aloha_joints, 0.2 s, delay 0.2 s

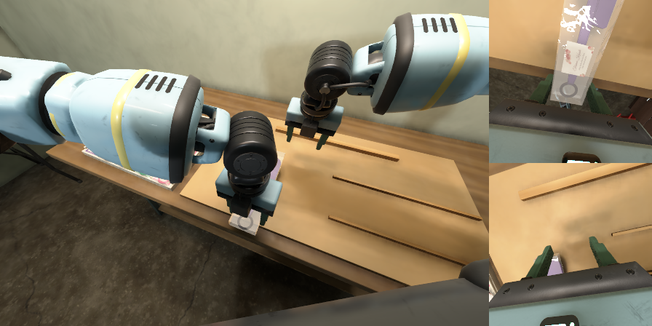R joints 145 40 -112 105 -91 79 -86, 558 -224 110, 23 -13 -96, -51 -86 0, 70. L joints 138 5 -105 106 102 -72 66, 394 -44 62, 0 0 -100, -51 -86 1, 62. Torso joints 321. Base. Head -8 49. Camera 218 -11 438, 65 -9 -75, -14 -99 0
[2.413, 0.091, -1.839, 1.854, 1.775, -1.265, 1.154, 0.56, 2.527, 0.696, -1.963, 1.831, -1.590, 1.380, -1.499, 0.63, 0.321, 0.000, 0.000, 0.000, -0.141, 0.854]

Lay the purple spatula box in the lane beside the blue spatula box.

[2.468, 0.100, -1.804, 1.852, 1.841, -1.295, 1.135, 0.54, 2.529, 0.696, -1.962, 1.831, -1.588, 1.382, -1.500, 0.63, 0.320, 0.000, 0.000, 0.000, -0.141, 0.855]
